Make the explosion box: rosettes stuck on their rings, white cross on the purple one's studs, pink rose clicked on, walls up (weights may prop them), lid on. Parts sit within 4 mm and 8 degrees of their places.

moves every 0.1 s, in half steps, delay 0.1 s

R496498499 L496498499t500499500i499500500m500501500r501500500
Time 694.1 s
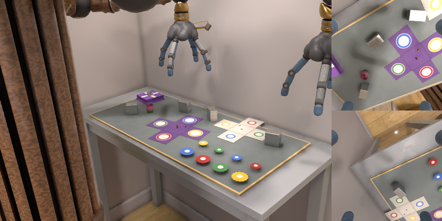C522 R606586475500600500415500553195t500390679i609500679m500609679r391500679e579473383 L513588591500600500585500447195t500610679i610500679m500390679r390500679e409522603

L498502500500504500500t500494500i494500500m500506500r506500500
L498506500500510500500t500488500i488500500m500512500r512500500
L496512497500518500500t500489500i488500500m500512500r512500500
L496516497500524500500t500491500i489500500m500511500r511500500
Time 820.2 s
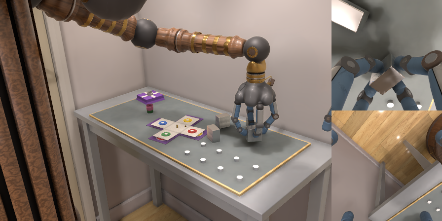C522 R605586408499600500436500577195t500390679i609500679m500609679r391500679e551473329 L566630515500600500600500507043t500530679i521500679m500468679r478499678e474550565

L471516502500472500500t500466479i457500467r541500469
L488520502
L496512499500500502500
L498500500
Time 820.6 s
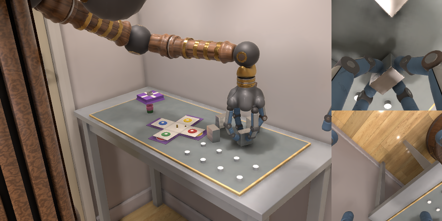C522 R605586408500600500436500577195t500390679i609500679m500609679r391500679e551473329 L560634516501600499595500530042t500530679i521499679m500468679r478499678e469555567

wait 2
L498498502t500474485i466500477m501539477r533500478
Lt500491496i488500494m500515494r512500494
Lt500501500i501500500m500500501r499500500
Lt500501500i501500500m500499500
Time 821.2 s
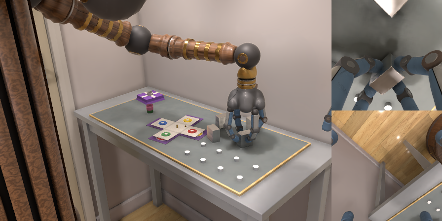C522 R605586408500600500436500577195t500390679i609500679m500609679r391500679e551473329 L560634516500600499596500529043t500530679i521499679m500467680r478499679e469555567

Lt500501499i501500499m500499499r499500499
L496500499t500501499i502500499m500498499r499500499
Lt500505499i507500499m501496499r494500499
Lt500511500i518500500m501490499r483500500
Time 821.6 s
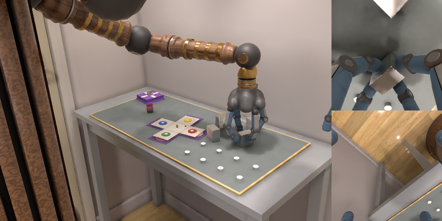C522 R605586408499600500436500577195t500390679i609500679m500609679r391500679e551473329 L560634516500600499596501529049t500533679i523499679m499465680r475499679e469555567

Li515501501m501493500r485500501
Lt500503501m500498500r491501501
L498496500t500498500m500502500
L496478501t500497500
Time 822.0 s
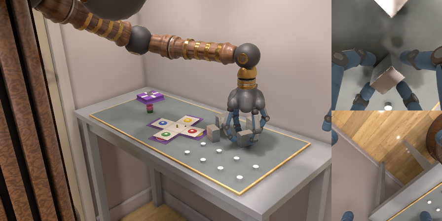C522 R605586408500600500436500577195t500390679i609500679m500609679r391500679e551473329 L560634516500600499596501529066t500543679i539500679m500458679r460499679e469555567

L491458505
L474450525
L454454544
L435472562e441506551
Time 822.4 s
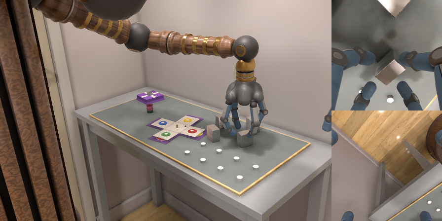C522 R605586408499600500436500577195t500390679i609500679m500609679r391500679e551473329 L558627518500600500596500529061t500540679i539500679m500460679r460500679e467552571

L426490571
L423498574
L425498575
L423500574
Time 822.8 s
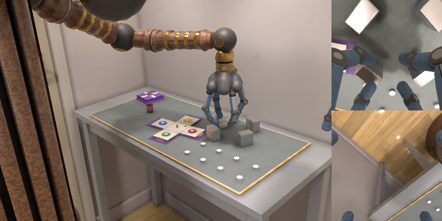C522 R605586408499600500436500577195t500390679i609500679m500609679r391500679e551473329 L543623533501600499596499529061t500540679i539500679m500460679r460500679e451554583

L423500574
L426500573e417504531
L426498573
L424498572
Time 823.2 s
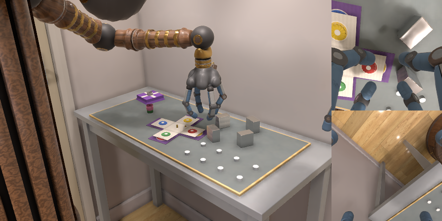C522 R605586408499600500436500577195t500390679i609500679m500609679r391500679e551473329 L527623549501600499596500529061t500540679i539500679m500460679r460500679e431554592

L423498574
L425498575
L425498575e417492515
L426498573e418494511
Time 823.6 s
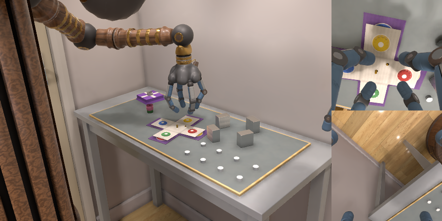C522 R605586408499600500436500577195t500390679i609500679m500609679r391500679e551473329 L510623566500600499596500529061t500540679i539500679m500460679r460500679e411552598

L426498573
L426498573
L425498575
L425498575
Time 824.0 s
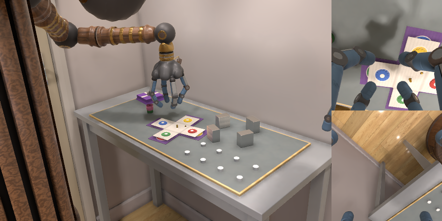C522 R605586408499600500436500577195t500390679i609500679m500609679r391500679e551473329 L494623582500600499596500529061t500540679i539500679m500460679r460500679e391550600

L426500573500498500500e426488494
L426504571e431492489
L433510564e443490490
L458524541e469498492
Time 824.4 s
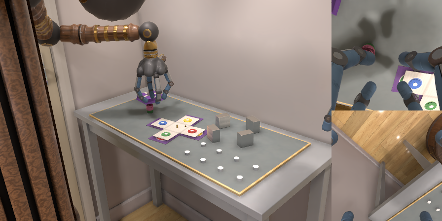C522 R605586408499600500436500577195t500390679i609500679m500609679r391500679e551473329 L478623598500600499595500530061t500540679i539500679m500460679r460500679e373546599

L481532518e493510493
L496522503
hold
hold
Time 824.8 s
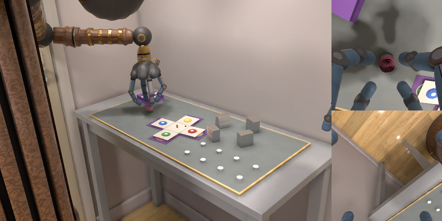C522 R605586408500600500436500577195t500390679i609500679m500609679r391500679e551473329 L472629604500600499595500530061t500540679i540500679m500460679r460500679e368547597

hold
hold
hold
L498500500
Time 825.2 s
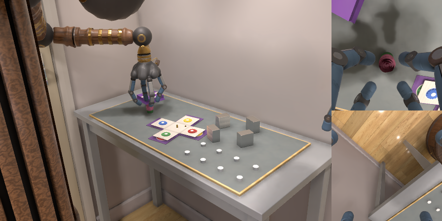C522 R605586408500600500436500577195t500390679i609500679m500609679r391500679e551473329 L472629604500600499595500530061t500540679i540500679m500460679r460500679e368547597

hold
L498500498
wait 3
L501516504t500496500i495500500m500505500r505500500
L505532509502500500500
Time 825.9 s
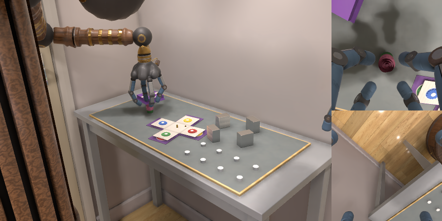C522 R605586408500600500436500577195t500390679i609500679m500609679r391500679e551473329 L472629603500600499595500530061t500540679i540500679m500460679r460500679e368547597

L503536506t500495500i494500500m500505500r506500500
L500532502t500496500i494500500m500505500r506500500
L498518498t500496500i494500500m500505500r506500500
Lt500496500i494500500m500505500r506500500
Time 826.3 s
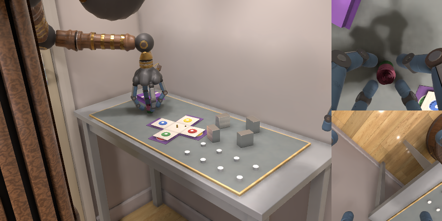C522 R605586408500600500436500577195t500390679i609500679m500609679r391500679e551473329 L473636605500600500595500530049t500534679i533500679m500465679r467500679e370550597

L498498500t500496500i494500500m500505500r506500500
Lt500496500i494500500m500505500r506500500
Lt500496501i494500500m500505500r506500500
Lt500495500i494500499m500505499r506500499
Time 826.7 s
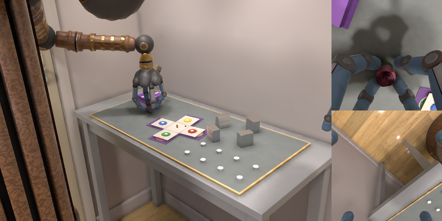C522 R605586408500600500436500577195t500390679i609500679m500609679r391500679e551473329 L473637605500600500595500530038t500529679i526500679m500471679r474500679e370550596

Lt500495500i498500499m500506500r502500499
Lt500494500m500501500
Lt500495500
Lt500498499i495499498m500506498r505499498
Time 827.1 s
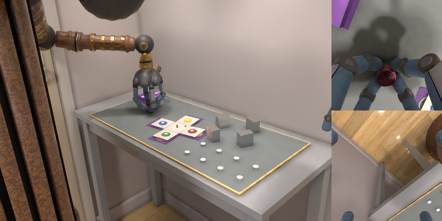C522 R605586408500600500436500577195t500390679i609500679m500609679r391500679e551473329 L473637605500600500595500530030t500524679i525501680m500475680r475501680e370550596

Lt500495496i488500494m500514494r512500494
Lt500490494i481500491m500520490r518500491
L498498498t500489493i481499490m500520489r519499490
L504486488t500489494
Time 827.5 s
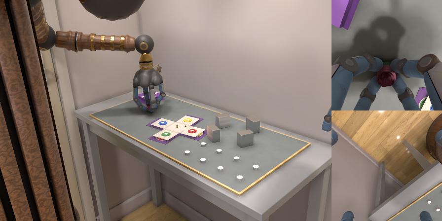C522 R605586408500600500436500577195t500390679i609500679m500609679r391500679e551473329 L473637605500600500595500530027t500522678i523501679m500476679r477501679e370550596

L514476474500504500500m500519490
L532478446500508500500e533506507
L549484420500510500500e552516505
L557488407500510500500e564516505
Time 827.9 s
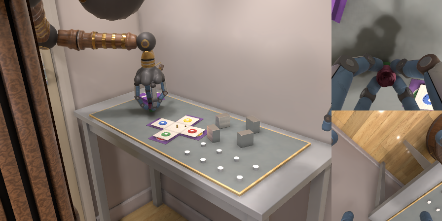C522 R605586408500600500436500577195t500390679i609500679m500609679r391500679e551473329 L477633598500600500596500527026t500522678i523501679m500476679r477501679e373550597

L557488407500510500500e570514503
L555488406500512500500e574514502
L555488408500512500500e579514500
L554488410498512500500e581512497
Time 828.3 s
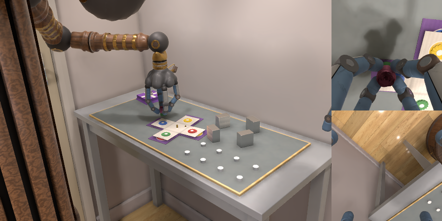C522 R605586408499600500436500577195t500390679i609500679m500609679r391500679e551473329 L490631578500600501598500519026t500522678i523501679m500476679r477501679e388553598

L550490416498510500500e578512492
L537504438500508498500
L519516464
L504512486498502500500
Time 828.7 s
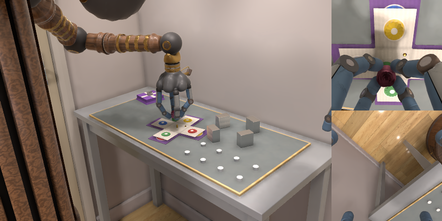C522 R605586408499600500436500577195t500390679i609500679m500609679r391500679e551473329 L501630560500600501599500512026t500522678i523501679m500476679r477501679e404556597

L498502498
hold
Li482498491r518497491
L498500500
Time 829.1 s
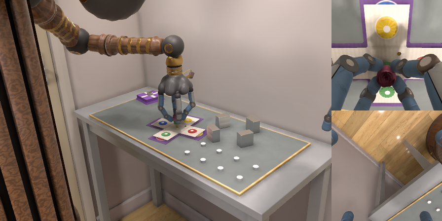C522 R605586408500600500436500577195t500390679i609500679m500609679r391500679e551473329 L502631558500600500599500511026t500522678i523501679m500476679r477501679e406557596

L496508499
L496514497
L496516497
L496516499
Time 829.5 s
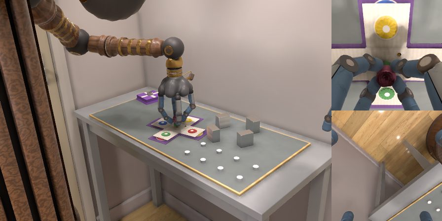C522 R605586408499600500436500577195t500390679i609500679m500609679r391500679e551473329 L502633558500600500599500511026t500522678i523501679m500476679r477501679e405557596

L496514499
L498512500
L498508500
hold
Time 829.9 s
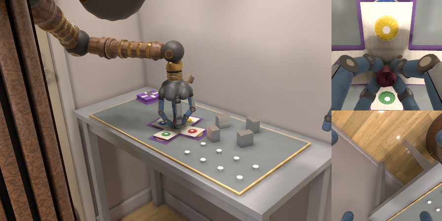C522 R605586408500600500436500577195t500390679i609500679m500609679r391500679e551473329 L502636558500600500599500511026t500522678i523501679m500476679r477501679e405558595

hold
L498510502
L498518502
L498522500
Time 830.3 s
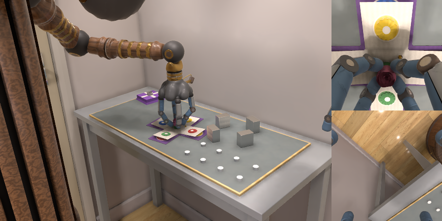C522 R605586408500600500436500577195t500390679i609500679m500609679r391500679e551473329 L502637558500600500599500511026t500522678i522501679m500476679r477501679e405558595

L496524499i482499491r518499491
L496528499
hold
L496520499
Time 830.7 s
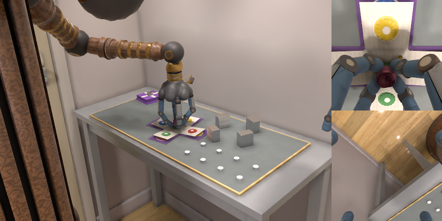C522 R605586408500600500436500577195t500390679i609500679m500609679r391500679e551473329 L502637558500600500599500511026t500522678i522501678m500476678r477501678e405559595

L496510499
L496502499
L496494499e498504498
L496488499
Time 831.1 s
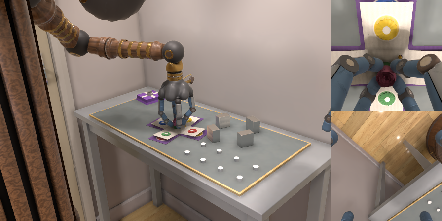C522 R605586408499600500436500577195t500390679i609500679m500609679r391500679e551474329 L502636558499600500599501511027t500522678i523501679m500476679r477501679e405558595

L498484500
L498484500
L498486500
hold
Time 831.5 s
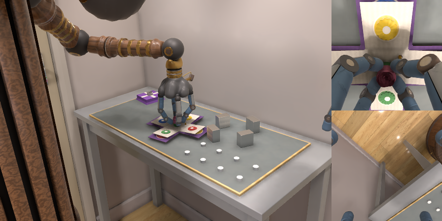C522 R605586408500600500436500577195t500390679i609500679m500609679r391500679e551473329 L502634558500600500599500511027t500522678i523501679m500476679r477501679e405558596

hold
hold
hold
L496480499
L496460499
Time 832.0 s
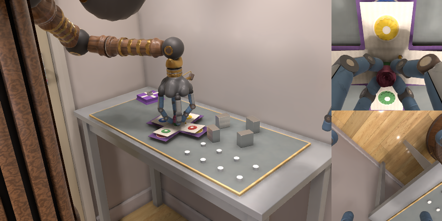C522 R605586408499600500436500577195t500390679i609500679m500609679r391500679e551473329 L502633558500600500599500511027t500522678i523501679m500476679r477501679e405558596

L498446502
L502444498
L526454487500508500500
L552468477500518500500e567486499
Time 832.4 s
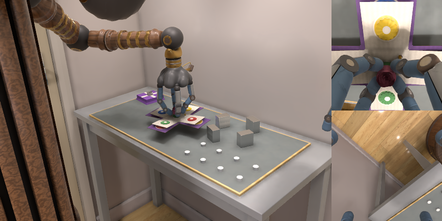C522 R605586408500600500436500577195t500390679i609500679m500609679r391500679e551473329 L502622557500600500599500511027t500522678i523501679m500476679r477501679e406553598

L573486467500524500500
L586500463500528500500
L590504462500530498500
L588504461500530498500
